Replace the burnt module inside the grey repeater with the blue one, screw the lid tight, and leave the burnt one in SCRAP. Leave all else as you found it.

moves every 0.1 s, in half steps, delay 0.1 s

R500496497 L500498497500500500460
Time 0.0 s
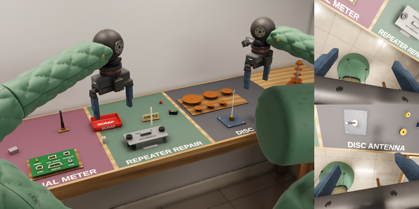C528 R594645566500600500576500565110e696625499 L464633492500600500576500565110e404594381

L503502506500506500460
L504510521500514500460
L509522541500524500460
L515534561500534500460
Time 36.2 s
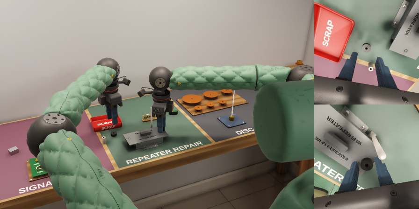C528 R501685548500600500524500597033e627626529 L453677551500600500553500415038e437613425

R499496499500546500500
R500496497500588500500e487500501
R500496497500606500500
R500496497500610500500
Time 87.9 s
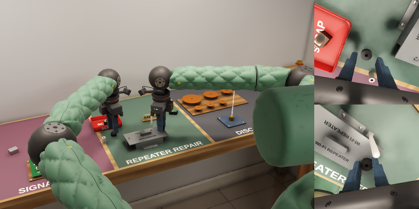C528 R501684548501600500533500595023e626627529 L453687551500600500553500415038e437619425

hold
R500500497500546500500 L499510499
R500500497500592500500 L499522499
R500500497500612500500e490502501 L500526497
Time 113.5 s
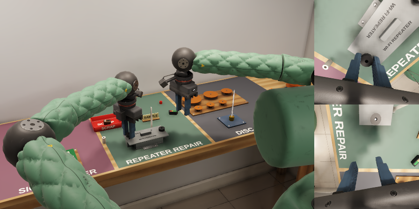C528 R522668551500600500439500579038e646620525 L470684534500600500574500433024e427611415

L500502497
L500502497
hold
L500498497
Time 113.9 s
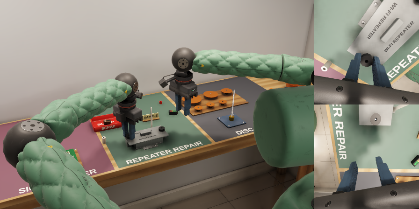C528 R522668551500600500439500579038e646620525 L470685534500600500574500433024e427612416

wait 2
L500498497500546500500
L500498497500592500500
L500498497500608500500
L500498497500610500500
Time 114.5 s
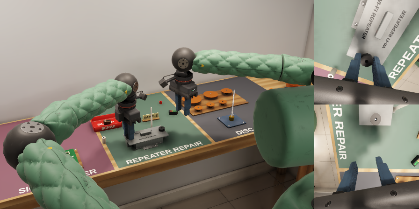C528 R522668551500600500439500579038e646620525 L470685534500600500548500412024e427614416

L500498497501610499500
L500498497501610499500
L500498497500610500500
L500498497500610500500
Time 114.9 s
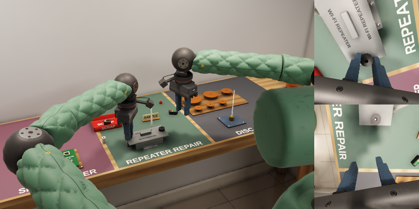C528 R522668551500600500439500579038e646620525 L470685534500600500468500405024e426617416

L500498497501610499500
L500498497500608500500
L500498497500608500500e511516512
L500498497501612499500
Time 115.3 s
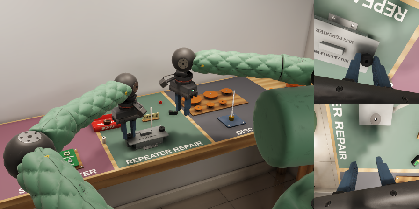C528 R522668551500600500439500579038e646620525 L470685534500600500409500459024e426620416

L500498497500610500500
L500498497500610500500
L500498497501610499500
L500498497500610500500
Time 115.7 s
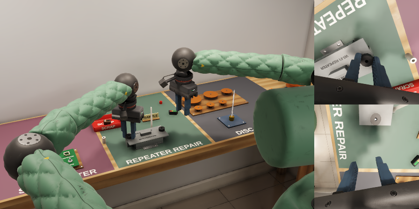C528 R522668551500600500439500579038e646620525 L470685534500600500408500540024e425621416

L500498497500610500500
L500498497500610500500
L500498497500610500500
L500498497500610500500
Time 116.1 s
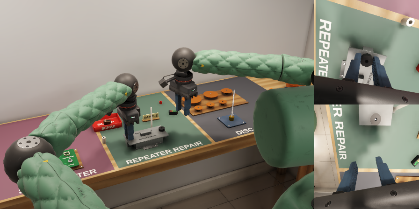C528 R522668551500600500439500579038e646620525 L470685534500600500467500594024e425623415

L500498497500608500500
L500498497500610500500
L500498497500612500500
L500498497500612500500
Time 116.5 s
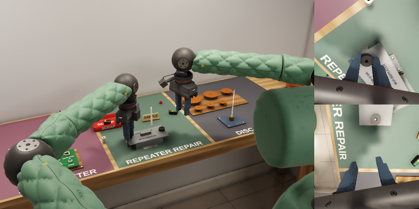C528 R522668551500600500439500579038e646620525 L470685534500600500547500588024e425625415

L500498497500610500500e513510513
L500498497500612500500
L500498497500612500500
L500498497500600500500
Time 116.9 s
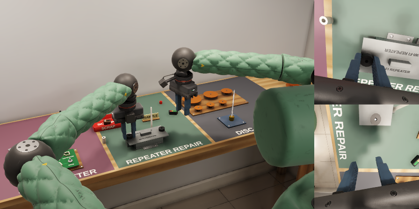C528 R522668551500600500439500579038e646619525 L470685534500600500597500524024e425626415

L500498497500562500500
L500498497500522500500
hold
hold
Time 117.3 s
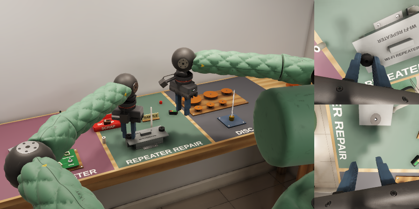C528 R522668551500600500439500579038e646620525 L470685534500600500597500476024e425626415

L500498497500500500510
hold
hold
hold
L500494497501474501500
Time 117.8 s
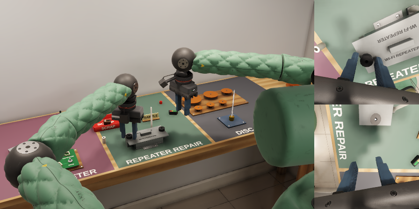C528 R522668551500600500439500579038e646620525 L470685534500600500597500476034e425626415

L500494497500430500500
L500496497500400500500
L500496497500394500500
L500496497500388500500
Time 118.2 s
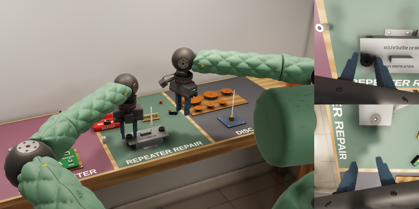C528 R522668551500600500439500579038e646620525 L470685534500600500596500529034e425626415

L500496497500390500500
L500496497501392499500e511502512
L500496497501390499500
L500496497500388500500
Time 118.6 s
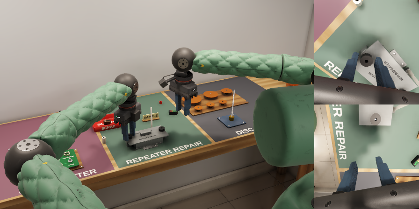C528 R522668551500600500439500579038e646620525 L470685534500600500543500590034e425625415

L500498497500390500500
L500496497500390500500
L500496497500388500500
L500496497500388500500
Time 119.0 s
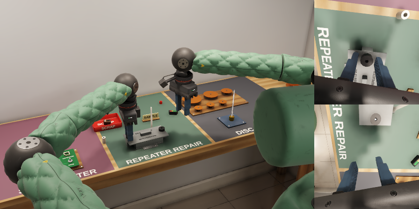C528 R522668551500600500439500579038e646620525 L470685534500600500462500592034e425623415

L500496497500390500500
L500496497501390501500e513496510
L500496497501392501500
L500494497501388499500
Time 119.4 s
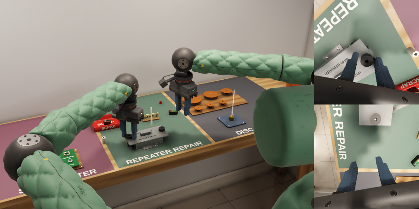C528 R522668551500600500439500579038e646620525 L470685534500600500406500535034e425622416

L500496497501388499500
L499498499500390500500
L500496497500388500500
L500496497500390500500
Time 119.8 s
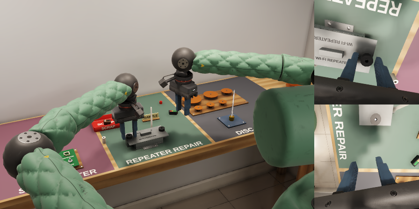C528 R522668551500600500439500579038e646620525 L470685535500600500411500454034e425620415

L500496497500390500500
L500496497500414500500e514498512
L500496497500458500500
hold
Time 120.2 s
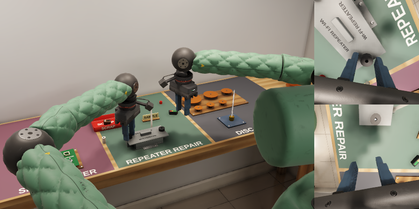C528 R522668551500600500439500579038e646620525 L470685534500600500461500408034e426617415

hold
L500496497500500500466
L500496497
hold
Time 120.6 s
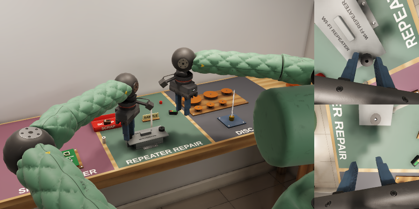C528 R522668551500600500439500579038e646620525 L470685534500600500463500407024e426617416

hold
L500498497501526499500
L500498497501570499500
L500498497500600500500
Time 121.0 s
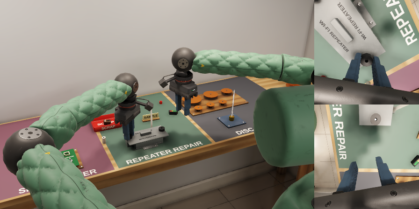C528 R522668551500600500439500579038e646620525 L470685534500600500449500414023e426617415

L500498497500608500500
L500498497500612500500
L500498497500612500500
L500498497500612500500
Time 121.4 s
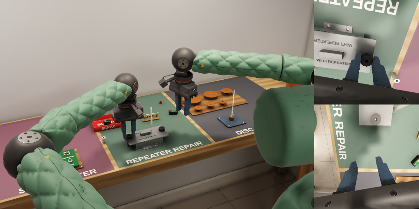C528 R522668551500600500439500579038e646620525 L470685534500600500402500478023e425620415

L500498497501610501500
L500498497501610501500
L500498497500610500500
L500498497500610500500
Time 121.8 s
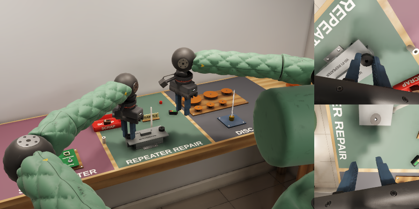C528 R522668551500600500439500579038e646620525 L470685534500600500419500558023e425622415

L500498497500610500500
L500498497501610501500
L500498497501610501500
L500498497500610500500
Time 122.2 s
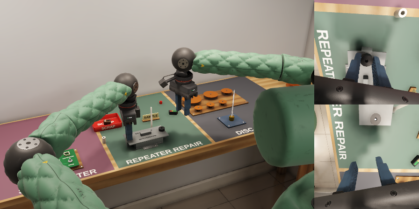C528 R522668551500600500439500579038e646620525 L470685534500600500488500599023e425624415

L500498497500610500500e513512513
L500498497500612500500
L500498497500612500500
L500498497500612500500
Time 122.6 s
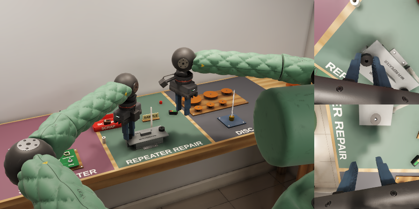C528 R522668551500600500439500579038e646619525 L470685534500600500565500576023e425624416

L500498497500612500500
L500498497500610500500
L500498497500610500500
L500498497500586500500
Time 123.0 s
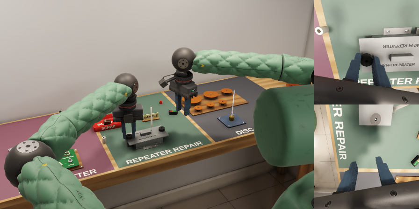C528 R522668551500600500439500579038e646620525 L470685534500600500600500503023e425626415

L500498497500544500500
hold
hold
L500498497500500500510
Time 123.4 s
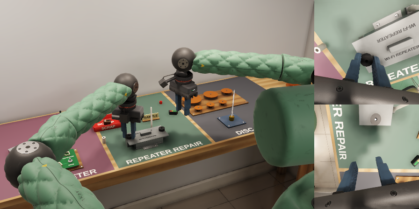C528 R522668551500600500439500579038e646620525 L470685534500600500596500474023e425627415

hold
hold
hold
L500494497500492500500
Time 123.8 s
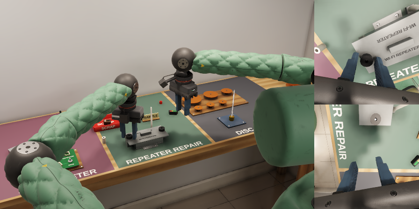C528 R522668551500600500439500579038e646620525 L470685534500600500596500474033e425627415

L500494497500452500500
L500496497500412500500
L500498497501392499500
L500496497501390499500e511500512
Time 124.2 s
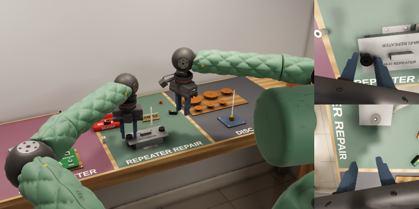C528 R522668551500600500439500579038e646620525 L470685534500600500598500518033e425626416

L499496496500390500500
L500496497500388500500
L500498497500390500500
L500496497500388500500
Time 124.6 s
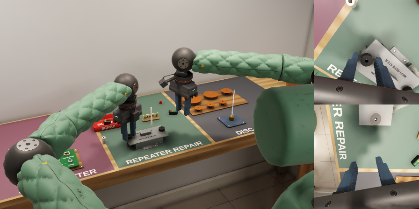C528 R522668551500600500439500579038e646619525 L470685534500600500553500585033e425625415

L500496497500390500500
L500496497501390499500
L500496497501388499500
L500498497500388500500
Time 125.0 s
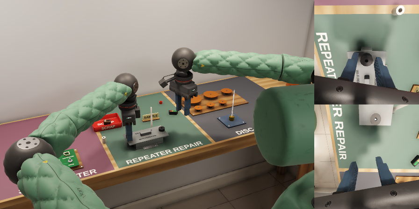C528 R522668551500600500439500579038e646619525 L470685534500600500473500596033e425624415

L500498497500388500500
L500496497500390500500e513498510
L500496497500388500500
L500494497500390500500
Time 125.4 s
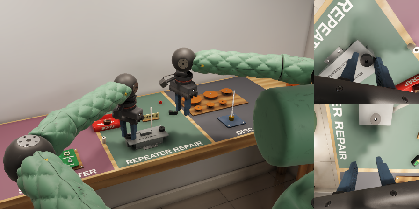C528 R522668551500600500439500579038e646620525 L470685534500600500410500544033e425622415

L500496497500390500500
L500496497500388500500
L500498497500388500500
L500496497501390501500
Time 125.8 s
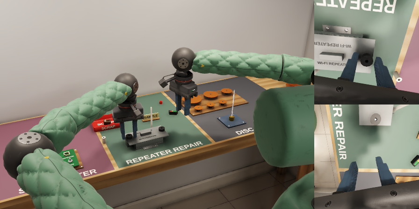C528 R522668551500600500439500579038e646620525 L470685534500600500407500464033e425620415

L500496497500388500500
L500496497500396500500
L500498497500434500500
L500496497
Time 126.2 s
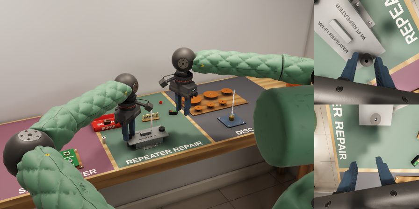C528 R522668551500600500439500579038e646620525 L470685534500600500459500409033e426618415

hold
L500496497500500500467
L500496497
hold
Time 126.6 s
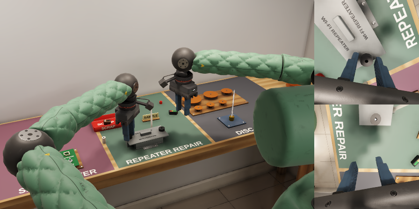C528 R522668551500600500439500579038e646620525 L470685534500600500463500407033e426618416

hold
L500496497501508501500
L500496497501546501500
L500496497500588500500e511514512
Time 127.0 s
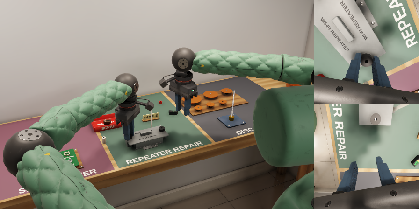C528 R522668551500600500439500579038e646620525 L470685534500600500457500410023e426618416

L500496497500608500500
L500496497500610500500
L500496497500612500500
L500496497500612500500
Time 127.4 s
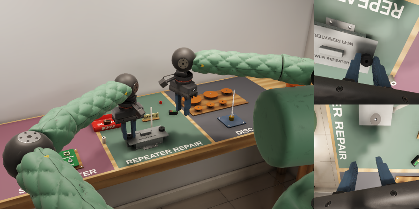C528 R522668551500600500439500579038e646620525 L470685534500600500405500468023e425619415

L500496497500610500500
L500496497500610500500
L500496497500612500500
L500496497500612500500
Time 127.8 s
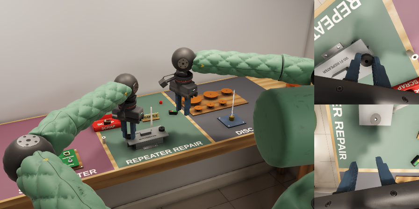C528 R522668551500600500439500579038e646620525 L470685534500600500412500548023e425622415

L500496497500612500500
L501496499500610500500
L501496499500612500500
L500496497500608500500
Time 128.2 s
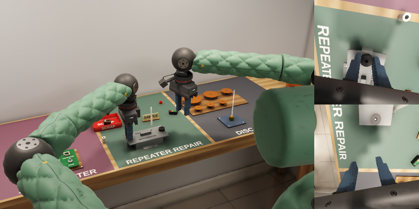C528 R522668551500600500439500579038e646620525 L470685534500600500478500597023e425624415

L500496497500610500500
L500496497500612500500e513510513
L501496496499614501500
L501496496499612501500
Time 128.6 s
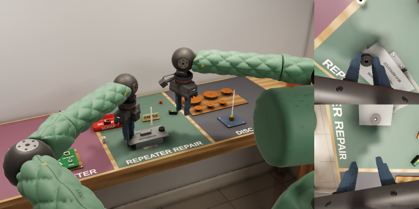C528 R522668551500600500439500579038e646620525 L470685534500600501557499582023e424625415

L501496496499612501500
L501496496500610500500
L500496497500608500500
L500496497500602503500
